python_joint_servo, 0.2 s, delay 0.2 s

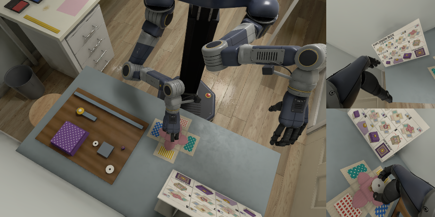R joints 29 43 -66 102 18 -88 40, 512 -79 72, -1 -1 -100, 99 11 -1, 43, tips 15 17 124, 23 76 125, 6 75 125, -10 42 56, -22 42 51. L joints -33 101 54 83 -68 -102 -43, 556 234 380, 0 0 -100, -100 0 0, 96, tips 15 12 123, 21 -106 124, 4 -106 125, -13 -107 122, -28 -104 102. Torso joints 547. Base. Camera 854 -92 1020, -43 -5 -90, -14 99 1
right.servo_j([0.498, 0.749, -1.149, 1.775, 0.311, -1.537, 0.701])
right.gripper.move(0.043)
right.move_thumb(0.015, 0.017, 0.124)
right.move_index(0.023, 0.076, 0.125)
right.move_middle(0.006, 0.075, 0.125)
right.move_ring(-0.010, 0.042, 0.056)
right.move_little(-0.022, 0.042, 0.051)
left.servo_j([-0.574, 1.767, 0.949, 1.443, -1.185, -1.774, -0.755])
left.gripper.move(0.096)
left.move_thumb(0.015, 0.012, 0.123)
left.move_index(0.021, -0.106, 0.124)
left.move_middle(0.004, -0.106, 0.125)
left.move_ring(-0.013, -0.107, 0.122)
left.move_little(-0.028, -0.104, 0.102)
torso.move(0.547)
base.move(0.000, 0.000, 0.000)

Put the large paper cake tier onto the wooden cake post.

right.servo_j([0.498, 0.744, -1.154, 1.770, 0.307, -1.527, 0.701])
right.gripper.move(0.028)
right.move_thumb(0.016, 0.030, 0.122)
right.move_index(0.023, 0.068, 0.124)
right.move_middle(0.006, 0.069, 0.123)
right.move_ring(-0.011, 0.042, 0.056)
right.move_little(-0.021, 0.041, 0.052)
